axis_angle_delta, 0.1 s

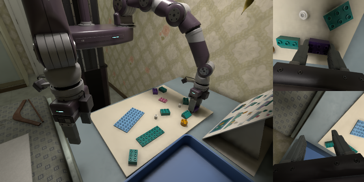R 487 -240 972, 0 0 -100, -74 67 0, 64. L 529 328 816, 0 0 -100, 3 100 0, 47. Base. Camera 794 -272 1269, -68 51 -53, 59 80 1

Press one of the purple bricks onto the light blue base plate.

right position: 0.0 0.0 0.0
left position: -0.9 -1.7 2.9; rotation: -0.07 -0.11 -0.99 3.5; gripper: 3.7
base: 0.0 0.0 0.0
